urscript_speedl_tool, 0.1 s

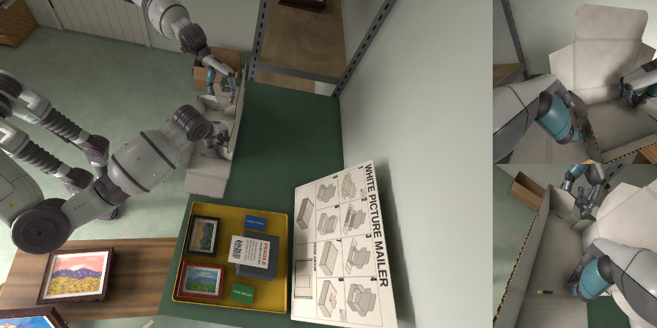R -1 820 538, 19 96 -18, 53 6 85, 0, tips 21 40 153, 26 57 151, 8 57 79. L -3 781 759, 9 82 -57, -97 21 14, 33, tips 22 -22 153, 22 -95 154, 9 -54 93. Base. Camera 1692, 11 86 50, 99 -12 0

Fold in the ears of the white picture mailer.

speedl(in_tool([0.000, 0.000, 0.000, 0.00, 0.00, 0.00]), a=5) # right
rq_move(255) # right
set_thumb([0.000, 0.000, 0.000]) # right
set_index([0.000, 0.000, 0.000]) # right
set_middle([0.000, 0.000, 0.000]) # right
speedl(in_tool([-0.017, -0.003, -0.014, 0.06, -0.07, 0.06]), a=5) # left
rq_move(183) # left
set_thumb([0.000, 0.000, 0.000]) # left
set_index([0.000, 0.000, 0.000]) # left
set_middle([0.000, 0.000, 0.000]) # left
set_base([0.000, 0.000, 0.00])
